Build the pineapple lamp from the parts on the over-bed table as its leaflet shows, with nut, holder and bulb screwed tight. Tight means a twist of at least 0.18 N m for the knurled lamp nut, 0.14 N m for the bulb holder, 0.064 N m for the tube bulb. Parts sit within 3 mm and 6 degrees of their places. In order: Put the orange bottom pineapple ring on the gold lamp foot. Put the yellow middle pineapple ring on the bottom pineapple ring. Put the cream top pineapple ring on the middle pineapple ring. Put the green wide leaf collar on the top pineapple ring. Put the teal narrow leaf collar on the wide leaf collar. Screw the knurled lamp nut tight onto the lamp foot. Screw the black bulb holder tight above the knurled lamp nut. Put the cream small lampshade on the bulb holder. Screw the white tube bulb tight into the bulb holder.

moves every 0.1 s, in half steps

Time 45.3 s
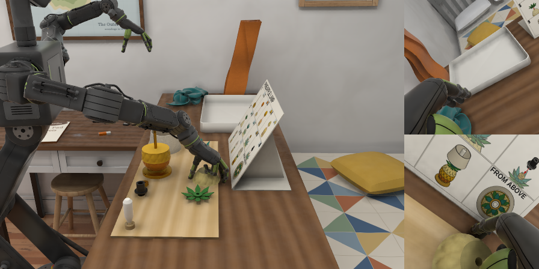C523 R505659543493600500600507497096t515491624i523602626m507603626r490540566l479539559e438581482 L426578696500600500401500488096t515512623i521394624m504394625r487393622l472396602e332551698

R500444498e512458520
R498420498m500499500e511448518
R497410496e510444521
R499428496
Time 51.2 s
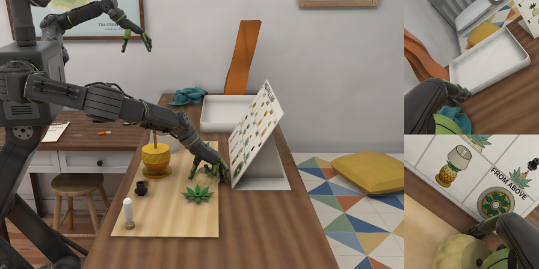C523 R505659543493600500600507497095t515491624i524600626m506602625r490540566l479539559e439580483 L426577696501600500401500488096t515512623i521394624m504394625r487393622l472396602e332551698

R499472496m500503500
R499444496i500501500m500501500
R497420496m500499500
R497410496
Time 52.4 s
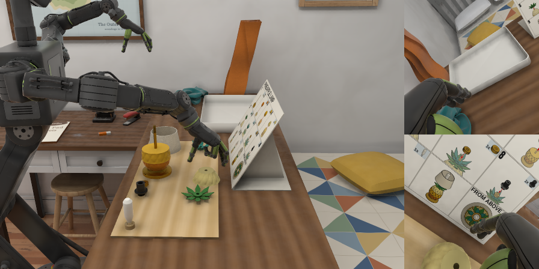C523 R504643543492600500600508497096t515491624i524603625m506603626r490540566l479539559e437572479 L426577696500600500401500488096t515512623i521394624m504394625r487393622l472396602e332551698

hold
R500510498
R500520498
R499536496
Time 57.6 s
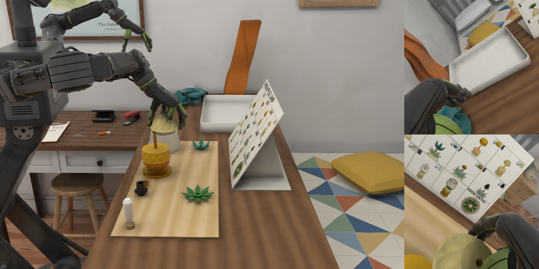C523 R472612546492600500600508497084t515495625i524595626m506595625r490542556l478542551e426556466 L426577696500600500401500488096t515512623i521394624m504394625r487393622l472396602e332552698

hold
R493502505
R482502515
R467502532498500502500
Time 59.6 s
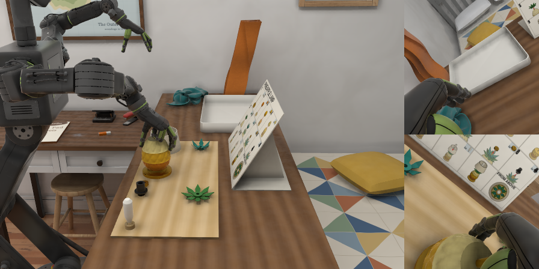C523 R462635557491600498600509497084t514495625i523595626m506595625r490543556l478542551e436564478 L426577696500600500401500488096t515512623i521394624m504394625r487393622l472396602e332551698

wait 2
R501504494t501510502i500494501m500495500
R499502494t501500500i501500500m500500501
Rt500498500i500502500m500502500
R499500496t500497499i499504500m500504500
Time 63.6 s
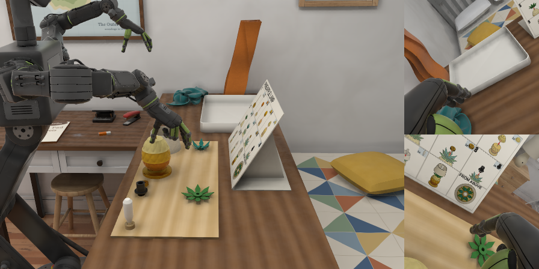C523 R475626541495600504599506484096t515488623i524602626m506607625r490541566l478539559e426562464 L426577696500600500401500488096t515512623i521394624m504394625r487393622l472396602e332551698

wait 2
Ri500504499m500499500
Ri498504499m499486500
Ri495503499m498459489
Ri493501499m499443466
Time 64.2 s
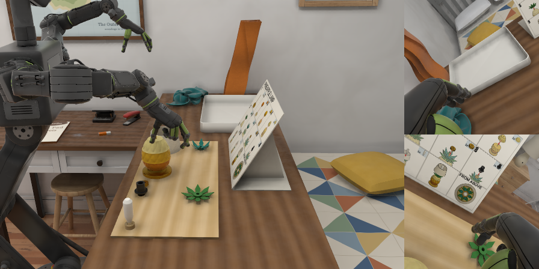C523 R475626541495600504599506484094t515488623i522605625m505590625r490541566l478539559e426562464 L426577696500600500401500488096t515512623i521394624m504394625r487393622l472396602e332551698

Ri494501499m501453452
Rm502477461
hold
Rm500499494
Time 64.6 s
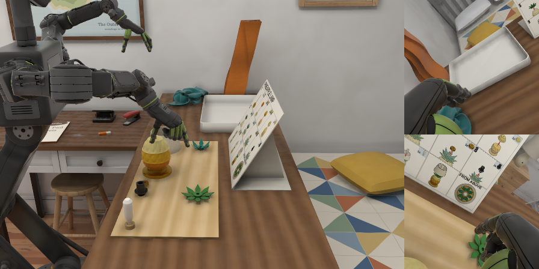C523 R475626541495600504599506484071t515488623i516606624m506544576r490541566l478539559e426562464 L426577696500600500401500488096t515512623i521394624m504394625r487393622l472396602e332551698

Rm500500498
hold
R503504493502500500500t500504501i499496501
R510512486502502498500
R519524472504506497500t500503501
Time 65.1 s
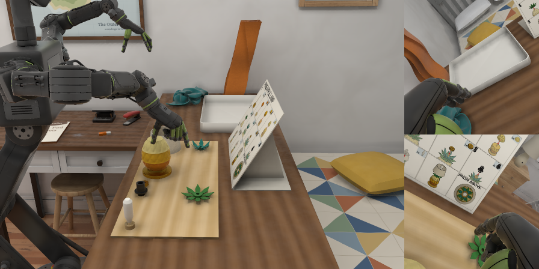C523 R476627540496600505599505484067t515491624i515603624m506544575r490541566l478539559e425563463 L426577696500600500401500488096t515512623i521394624m504394625r487393622l472396602e332551698

R532542454506510497500i500499501
R548556437505514495500e517514517
R558566423507518493500
R559570421507518493500
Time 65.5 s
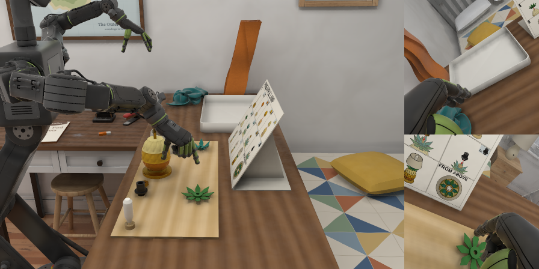C523 R485637528500600509597503474066t515492624i515602625m506544575r490541566l478539559e422568460 L426577696500600500401500488096t515512623i521394624m504394625r487393622l472396602e332551698

R552566428507516493500
R545554441505514493500
R531536458503510495500
R516520477502506498500
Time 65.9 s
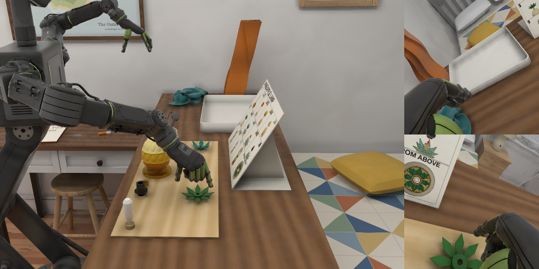C523 R495648516505599513593500465066t515492624i515602625m506544575r490541566l478539560e421574458 L426577696500600500401500488096t515512623i521394624m504394625r487393622l472396602e332551698

R506510489
hold
hold
R504508499
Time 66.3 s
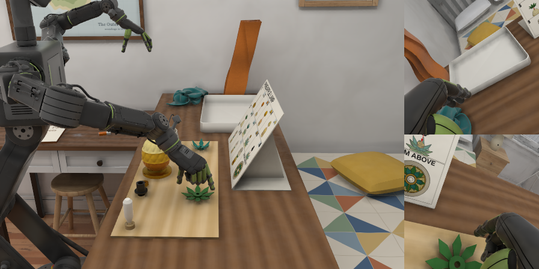C523 R496649514506599513593500463066t515492624i515602625m506544575r490541566l478539560e421575458 L426577696500600500401500488096t515512623i521394624m504394625r487393622l472396602e332551698

R506514501
R506526501
R506536501
R504540499
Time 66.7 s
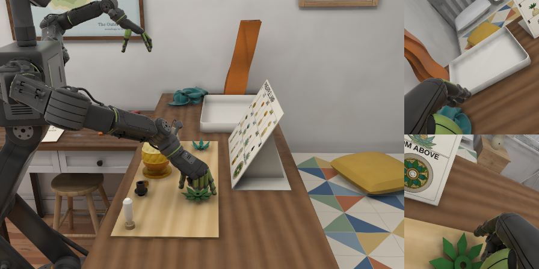C523 R497654515505599513593500463066t515492624i515602625m506544575r490541566l478539560e423577460 L426577696500600500401500488096t515512623i521394624m504394625r487393622l472396602e332551698

R502536498
R500526498
R500516498
hold
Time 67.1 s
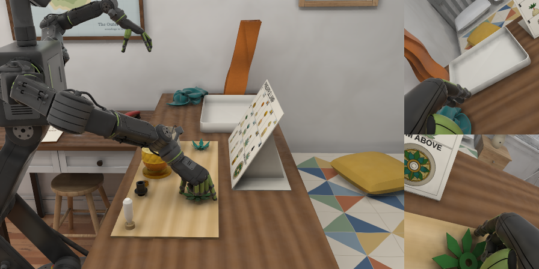C523 R497659515506599513593499463066t515491624i515602625m506544575r490541566l478539560e424579461 L426577696500600500401500488096t515512623i521394624m504394625r487393622l472396602e332551698

hold
hold
R500504498t500507501i500493501
R498502498t500513501i500487501
R498502498i500487500
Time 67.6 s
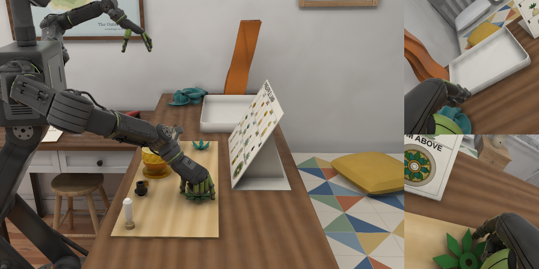C523 R497658515505599513593500463056t515497625i515594626m506544575r490541566l478539560e424579461 L426577696500600500401500488096t515512623i521394624m504394625r487393622l472396602e332551698

Rt500511500i500489500
Rt500510500i500490500
Rt500511500i500488500
Rt500512500
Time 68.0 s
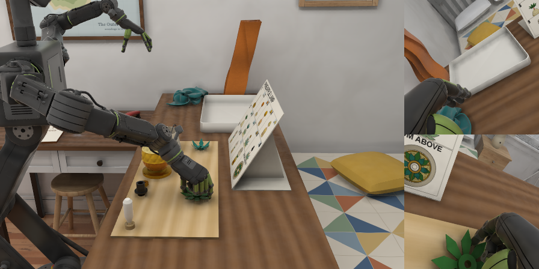C523 R497658515506599513593500463044t515504624i515583626m506544575r490541566l478539560e424579461 L426577696500600500401500488096t515512623i521394624m504394625r487393622l472396602e332551698

R500506498t500503500i500501500
Rt501504500i501498500m500500499r500500499l500500499
Rt501507501i501495500m500500497r500500497l501500497
hold
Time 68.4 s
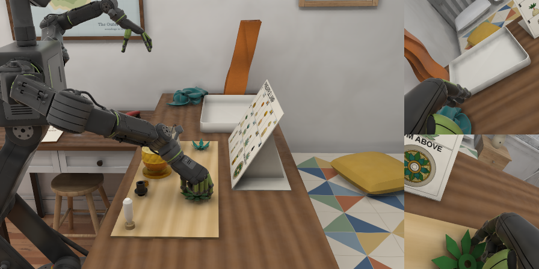C523 R497658515505599513593500463043t515505624i515583626m506544573r490541564l479539558e424579461 L426577696500600500401500488096t515512623i521394624m504394625r487393622l472396602e332551698

Rt501508500i501493499m500500497r500500497
Rm500500497r500500497l501501497
hold
Ri500494500m500500497r500500497
R500498498m500500497r500500497l500501498
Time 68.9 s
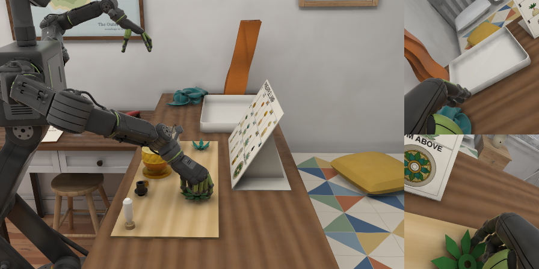C523 R497658515505599513593500463043t514505624i516582625m506544569r490541561l479540554e424579461 L426577696500600500401500488096t515512623i521394624m504394625r487393622l472396602e332551698

R498490498
R494472503m500500497r500501498e515478514
R485456509502498500500e512468510
R471442519500496500500
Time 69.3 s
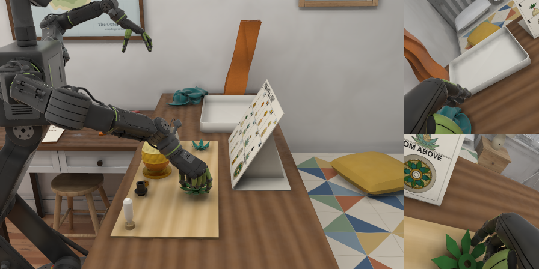C523 R496652517506599513593500464042t515505624i515582625m506544566r490541558l479541553e423576460 L426577696500600500401500488096t515512623i521394624m504394625r487393622l472396602e332551698

R459434530500494500500
R450426541500494500500m500501499r499501499l500501499
R443426545500494502500
R439426547500492502500
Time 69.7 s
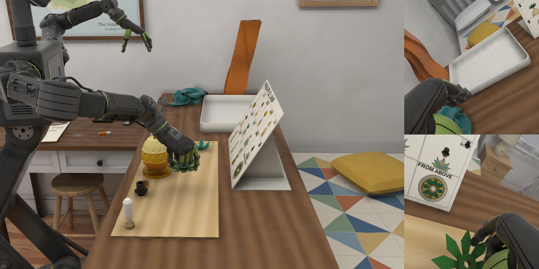C523 R485637525505599513595499468043t515505624i515582625m506545564r490542558l479541552e420570457 L426577696500600500401500488096t515512623i521394624m504394625r487393622l472396602e332551698

R439426547500492502500
R439424547500492500500e536450540
R439426547502492500500e539442548
R446434540500494502500e544448553
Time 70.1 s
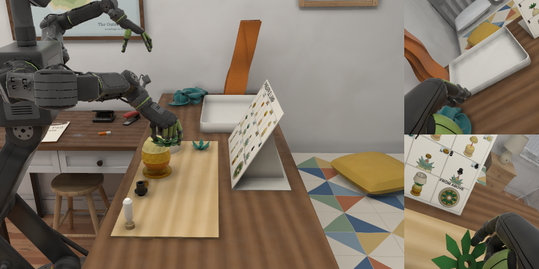C523 R472620536505599514596499473043t515506624i515582625m506545564r489542558l478542552e419562457 L426577696500600500401500488096t515512623i521394624m504394625r487393622l472396602e332551698

R455446532500494502500e544452555
R469464522
R483478509500498502500
R492492501
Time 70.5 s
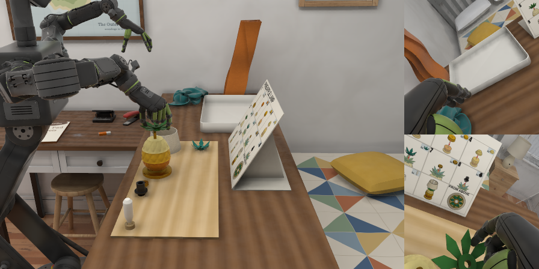C523 R465611542504599513597499476043t515506624i515582625m506545564r489542558l478542552e420558459 L426577696500600500401500488096t515512623i521394624m504394625r487393622l472396602e332552698

hold
hold
hold
R499502506
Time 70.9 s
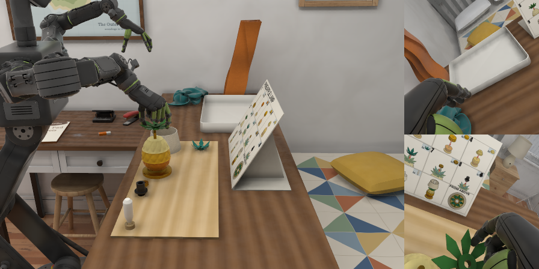C523 R464611542504599513597500476043t515506624i515582625m506545564r489542558l478542552e420558459 L426577696500600500401500488096t515512623i521394624m504394625r487393622l472396602e332552698

R496502521
R491502540
R489504553498500500500
R490506548
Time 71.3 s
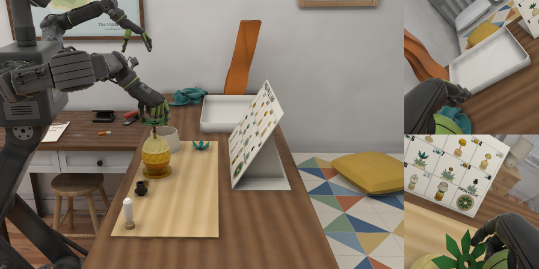C523 R462611552504599513597499476043t515506624i515582625m506545564r489542558l478542552e427556467 L426577696500600500401500488096t515512623i521394624m504394625r487393622l472396602e332552698

R492508536
R495512515500500502500
R498518500
R501526494
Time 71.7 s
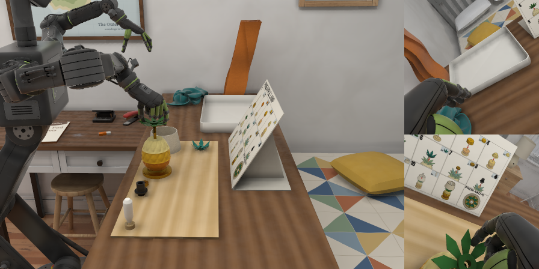C523 R461614556503599512597500476043t515506624i515582625m506545564r489542558l478542552e431555473 L426577696500600500401500488096t515512623i521394624m504394625r487393622l472396602e332552698

R501532496
R501540496
R501544496
R501542496
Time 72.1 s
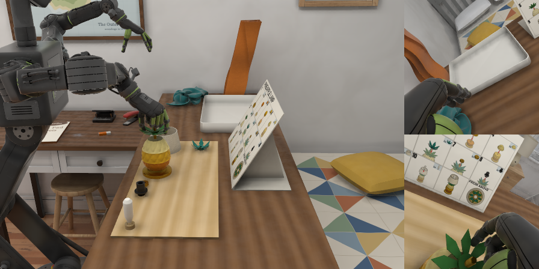C523 R461621557503599512597500476043t515506624i515582625m506545564r489542558l478542552e433559474 L426578696500600500401500488096t515512623i521394624m504394625r487393622l472396602e332552698

R501534496
R501524494
R501514494
hold
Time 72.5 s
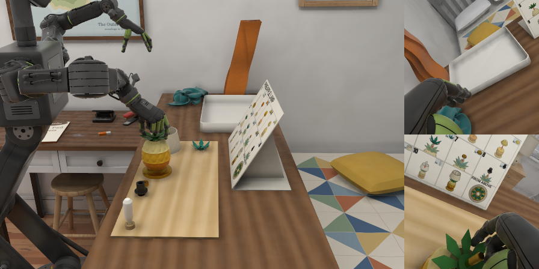C523 R461626557503599513597500476042t515506624i515582625m506545564r489542558l478542552e433562474 L426577696500600500401500488096t515512623i521394624m504394625r487393622l472396602e332552698

hold
R501502496t500506500i500496500m500499501l500500501
R503500495t500501501i500502501m500499504r501499503l500500502
Rt500495500i500509500m500500506r501498507l500499504
Rt500494500i500511500m500500506r500499505l501498506
Rt500494499i500510499m500500506
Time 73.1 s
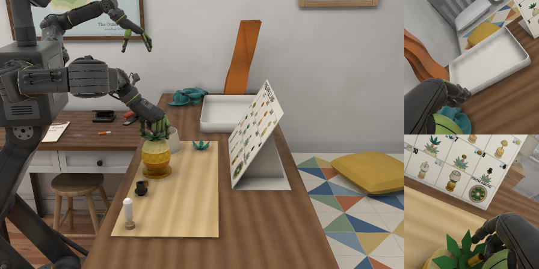C523 R461626557503599513597500476049t515502624i515590626m506544570r490540563l478540556e433562474 L426577696500600500401500488096t515512623i521394624m504394625r487393622l472396602e332552698

Rt500496500i500505500r500500502
Rt500499500i500501500r500500502l500500502
R499500494m500500501r500500502
hold
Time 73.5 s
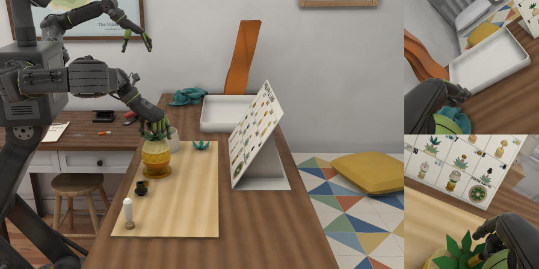C523 R461626557503599512597500476055t515499624i515594625m506544574r490541565l479540559e433562474 L426578696500600500401500488096t515512623i521394624m504394625r487393622l472396602e332552698

hold
hold
hold
R503504493
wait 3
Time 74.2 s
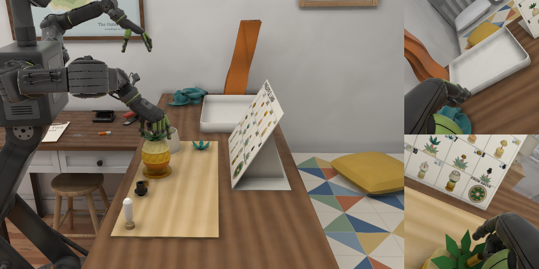C523 R461626556503599513597500476054t515499624i515594625m506544574r490541566l478540560e433562474 L426577696500600500401500488096t515512623i521394624m504394625r487393622l472396602e332552698

R501496496
R501488496
R504476501
R512468510500498500500e530462566
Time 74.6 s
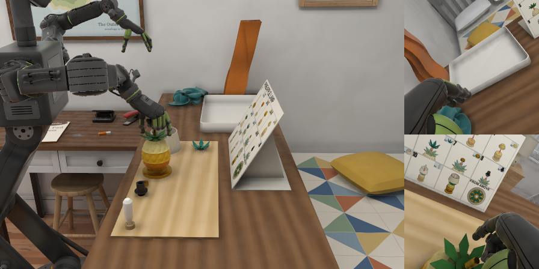C523 R462622557503599512597500476054t515499624i515594625m506544574r490541566l478540560e433560474 L426577696500600500401500488096t515512623i521394624m504394625r487393622l472396602e332552698

R525468528498496500500
R536478544496494501500
R547498561496494501500
R557520571494492501500
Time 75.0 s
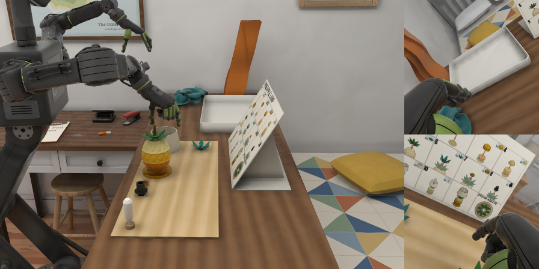C523 R470619569501600509598500480054t515499624i515594625m506544574r490541566l478540560e438556484 L426577696500600500401500488096t515512623i521394624m504394625r487393622l472396602e332551698

R560542577494492501500
R558554577496492499500l500499500
R558562575496492499500
R558568575496492499500
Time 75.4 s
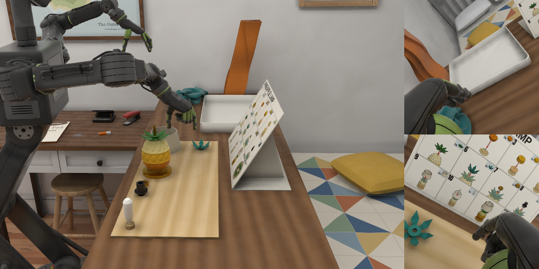C523 R484630586500600505599501486054t515499624i515594625m506544574r490541566l478539560e445562503 L426578696500600500401500488096t515512623i521394624m504394625r487393622l472396602e332551698

R556570573496492499500
R555568572495492497500
R550560562495492497500
R539548550496494499500
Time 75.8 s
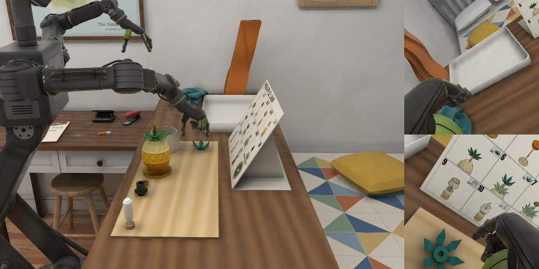C523 R495643602500600501600501492054t515499624i515594625m506544574r490541566l478539560e447572523 L426578696500600500401500488096t515512623i521394624m504394625r487393622l472396602e332551698

R526534532498496498500e481548601
R515522516e483544578 Le494510501
R506512501
hold
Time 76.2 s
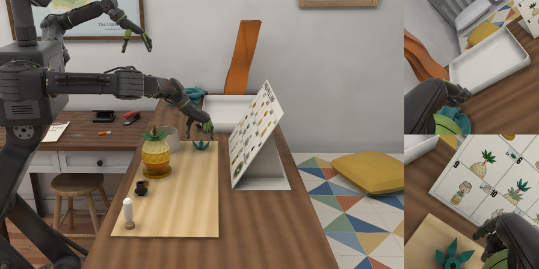C523 R498647606500600500600500493054t515499624i515594625m506544574r490541566l478539560e445579531 L426578696501600500401500488096t515512623i521394624m504394625r487393622l472396602e332551698

hold
hold
R499510496t500501500
R500518498t501507501i501494501l501500499e483528554
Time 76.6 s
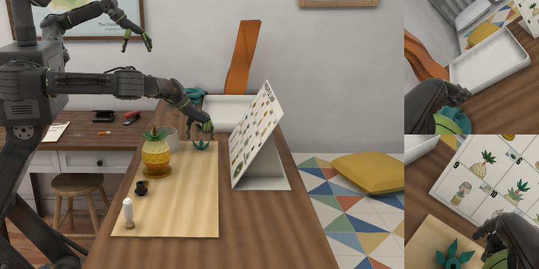C523 R498648606500600500600500493054t515500624i515594626m506544574r490541566l478539560e445579531 L426578696500600500401500488096t515512623i521394624m504394625r487393622l472396602e332551698

R498530498500498500500t500502500i500498500l501500500e484542558
R499540496t500508501i500492501m500500499l501501499e479552556
R497542496t500498500i500502500m500500501l500501500e477552557
R497536494i500501500e477544555
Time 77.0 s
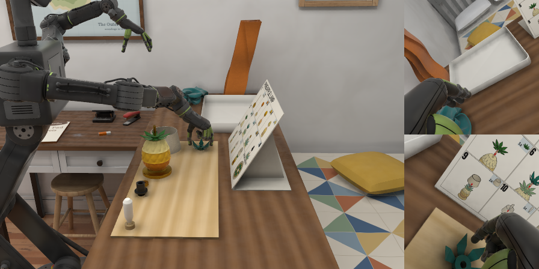C523 R498656607500600500600500494047t515504625i515590626m506544574r490541566l479539559e444588532 L426577696500600500401500488096t515512623i521394624m504394625r487393622l472396602e332551698

R497526494i500503499m500500501l500500501e479534554
R497514494i500501499e483516554
R497506494e485508555
hold
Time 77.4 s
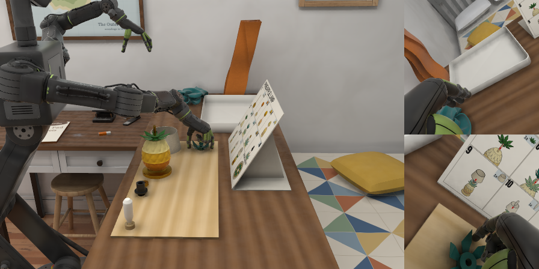C523 R498658607500600500600500494051t515502625i515592625m506544575r490541566l479539560e443593532 L426577696500600500401500488096t515512623i521394624m504394625r487393622l472396602e332551698

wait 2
R497502494
hold
R495500497
R493500497
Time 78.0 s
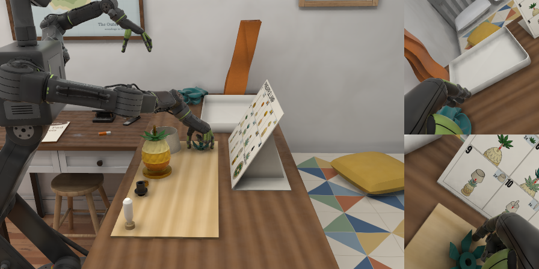C523 R498658607500600500600500494051t515502625i515592625m506544575r490541566l479539560e443593532 L426578696500600500401500488096t515512623i521394624m504394625r487393622l472396602e332551698

hold
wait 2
R499502494t500510499i500487500
R501502492
Rt500510500i500488500
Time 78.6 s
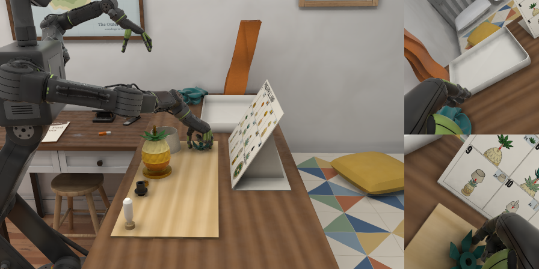C523 R498658607500600500600500494039t515509624i515582625m506544575r490541566l479539560e443593532 L426578696500600500401500488096t515512623i521394624m504394625r487393622l472396602e332551698

Rt500511500i500488500
Rt500510500i500490500
Rt500509500i500495500
Rt500499500
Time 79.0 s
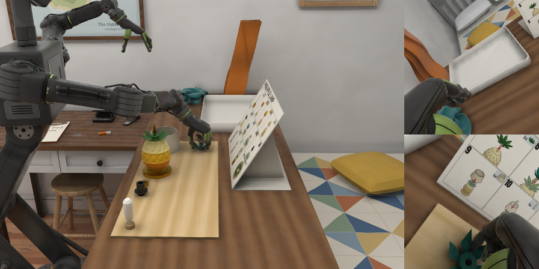C523 R499658606500600501600500494025t515518625i515574626m506544575r490541566l479539560e443593531 L426578696500600500401500488096t515512623i521394624m504394625r487393622l472396602e332551698

Rt500503500i500492499m500500498r500500499l500500498
Ri501492499m500500497r500500497
Rm500500497l501500497
Rt500505499i501493499m500500497r500500497
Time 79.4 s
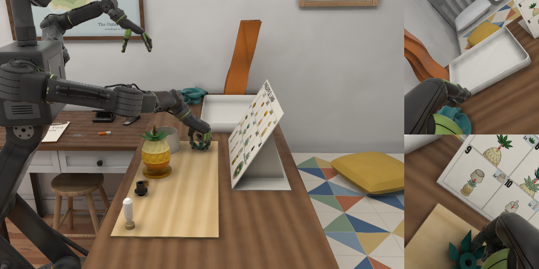C523 R499658606500600500600500494024t515518625i515571625m506544572r490541563l479539558e443593531 L426578696500600500401500488096t515512623i521394624m504394625r487393622l472396602e332551698

Rt500506499m500500497r500500497l501500498
hold
Rm500500497r500501498l500501498
R497500496
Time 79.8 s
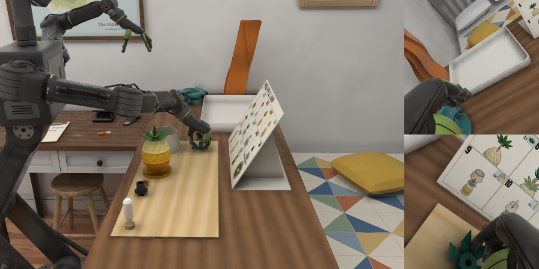C523 R499658606500600500600500494023t515519624i515570625m506544568r490541561l479540555e443593531 L426578696500600500401500488096t515512623i521394624m504394625r487393622l472396602e332551698

R497494496
R497486494
R494472487
R488458478
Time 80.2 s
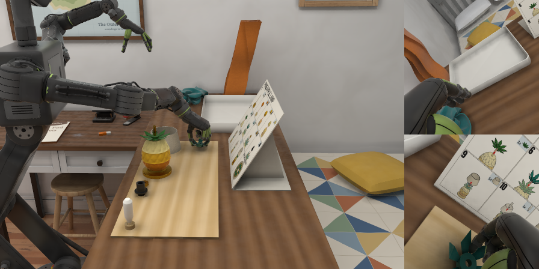C523 R498653605500600500600500494023t515519624i515570625m507544567r490541560l479540555e444591530 L426578696500600500401500488096t515512623i521394624m504394625r487393622l472396602e332551698

R481446463
R473440448
R464438433
R461436426
